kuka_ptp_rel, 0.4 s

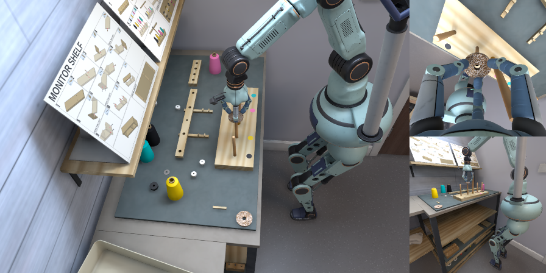R joints -24 13 105 -3 55 115, 407 180 1047, -1 0 -100, 0 -100 0, 40, tips 0 -27 146, 25 14 146, -24 14 146. Torso joints 283. Base. Camera 400 1064 2053, 9 -61 -79, -100 -6 -8

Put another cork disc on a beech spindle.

PTP_REL {A1 0.12, A2 1.30, A3 1.04, A4 -0.08, A5 -2.33, A6 0.04}
GRIP(25.2)
